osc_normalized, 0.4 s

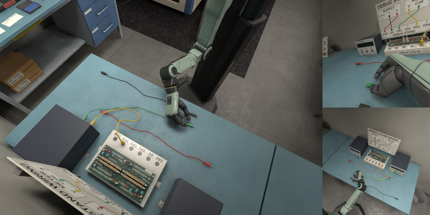R 422 332 36, -34 68 -65, 87 49 5, 10, tips 20 35 149, 21 77 150, 8 52 89, -13 48 79. Base. Camera 716 510 816, -26 -36 -90, -86 51 4

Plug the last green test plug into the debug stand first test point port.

[-0.041, 0.076, -0.149, -0.001, 0.001, 0.079, 0.83, 0.000, 0.000, 0.000, 0.000, 0.000, 0.000, 0.000, 0.000, 0.000, 0.000, 0.000, 0.000, 0.000, 0.000, 0.000]
